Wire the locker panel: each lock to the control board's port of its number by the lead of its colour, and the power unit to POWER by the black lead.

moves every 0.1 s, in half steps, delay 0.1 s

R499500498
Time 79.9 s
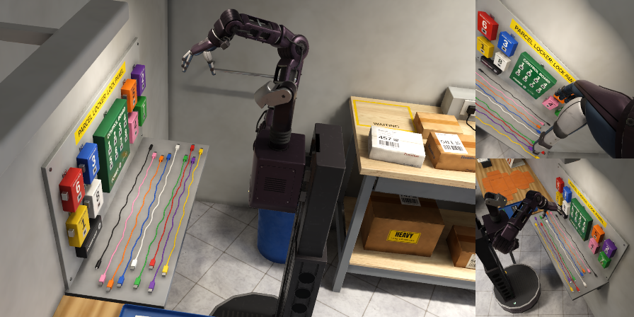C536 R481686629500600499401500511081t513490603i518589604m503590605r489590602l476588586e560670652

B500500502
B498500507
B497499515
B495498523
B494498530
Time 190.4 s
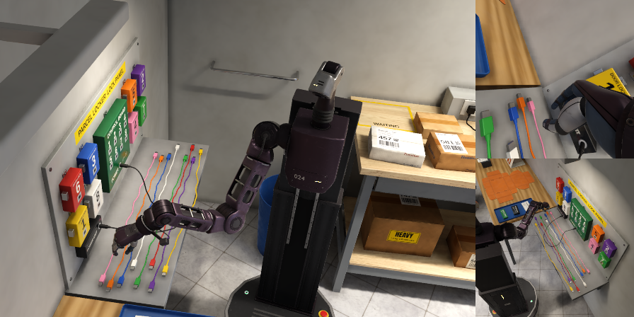C536 R430796521477597508410482460012t513522605i513557605m506536562r492534555l482533550e514785556

R485498495478528483500
R485498498478526483500
R485500498476526484500
R484502501474524485500
R484506505473522486500
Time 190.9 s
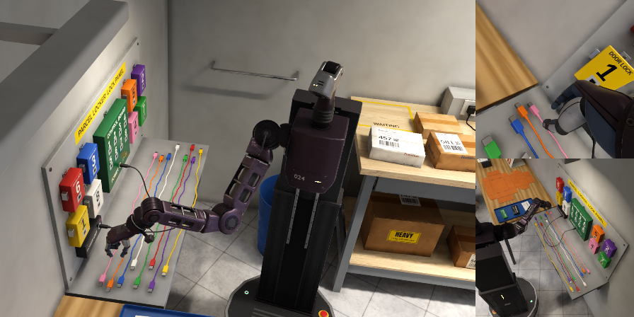C536 R427797519492599492401491486012t513522605i513557605m506536562r492534555l482533550e511779550

R481512512468518490500
R478518518465516493500
R476522522465514496500
R476524522464510499500
R478530521464508499500
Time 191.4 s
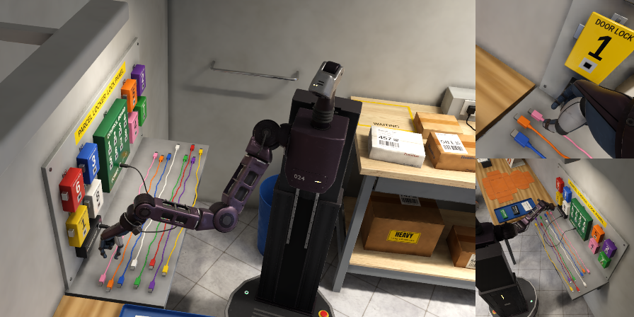C536 R421801521497593463400498502012t513522605i513557605m506536562r492534555l482533550e509779552

R479532520468508498500
R484536517476508499500
R490536511484506501500
R497532507491504501500
R501526502496502500500
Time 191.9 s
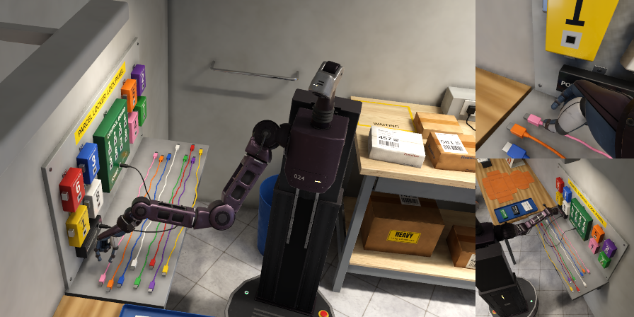C536 R416810525495582444400500509012t513522605i513557605m506536562r492534555l482533550e508782557

R503518501
hold
hold
hold
hold
R502504492501500502500
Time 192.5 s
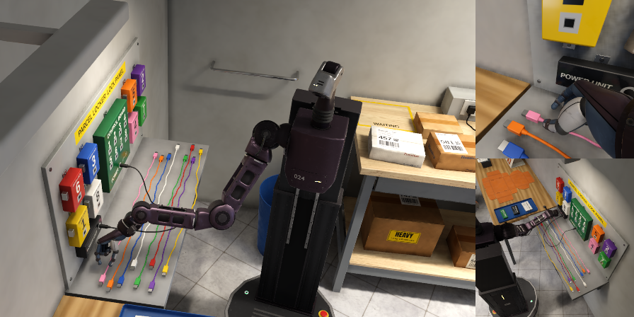C536 R416813525495582443400500510012t513522605i513557605m506536562r492534555l482533550e508782558

R501510483
R502518473502500503500
R502522468502500503500
R502524473502500503500
R500522481
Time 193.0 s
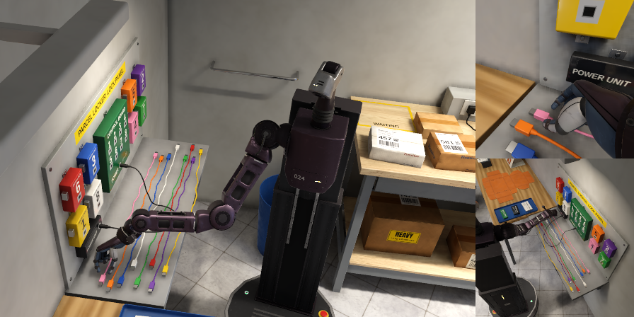C536 R416818519493583444400498509012t513522605i513557605m506536562r492534555l482533550e508781556

R501516490
R501512494
hold
hold
hold
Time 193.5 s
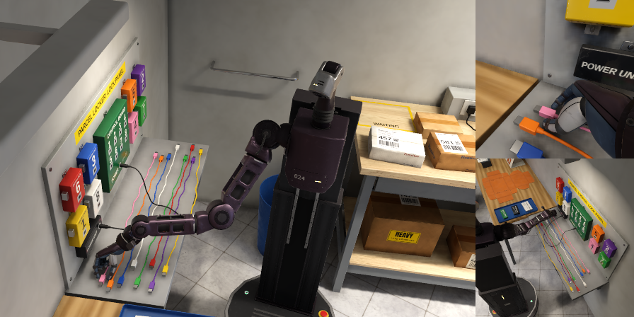C536 R416821517493583444400498510011t513522605i513557605m506536562r492534555l482533550e507781556

Rt499505500i500496500
hold
Rt499506499i500496500
Rt499506499i501495500
Rt499505500
Rt499503499i500497499
